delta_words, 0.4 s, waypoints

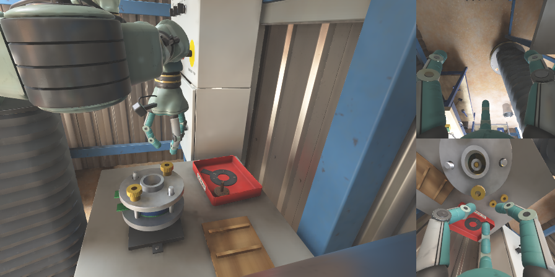R -87 263 504, -1 100 0, -48 0 88, 42, tips 0 -29 147, 25 14 146, -25 15 146. L -371 133 953, 0 100 0, 71 0 -71, 142, tips 0 82 147, 71 -41 147, -71 -41 147. Base. Camera 462, 2 43 90, 100 -5 0

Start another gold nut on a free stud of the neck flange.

R right 1 down 23 away 34 tipaway 1 ccw 56 open 1t500500500i500499500m500501500 L left 1 tipaway 0 B500500500
